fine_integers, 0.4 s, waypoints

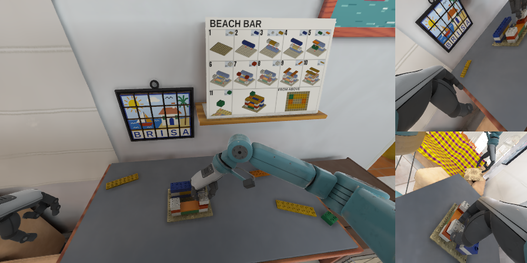R 435 -120 86, 0 0 -100, 13 99 0, 15, tips 15 24 124, 16 65 126, 6 44 64. L 440 301 153, 0 0 -100, -91 42 0, 26, tips 15 -18 124, 15 -75 125, 7 -44 74. Base. Head -16 34. Camera 167 -24 548, 80 -23 -56, -28 -96 0
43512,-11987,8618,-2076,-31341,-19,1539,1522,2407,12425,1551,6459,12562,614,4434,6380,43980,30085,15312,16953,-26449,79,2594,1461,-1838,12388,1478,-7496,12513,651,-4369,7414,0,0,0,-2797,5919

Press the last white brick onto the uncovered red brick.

43589,-11865,8420,-2201,-31329,-11,73,1730,4613,11751,1911,4407,11832,612,4436,6371,43984,30071,15320,16953,-26445,88,2616,1475,-1782,12397,1479,-7483,12511,650,-4383,7365,-13,-10,-4,-2781,5921
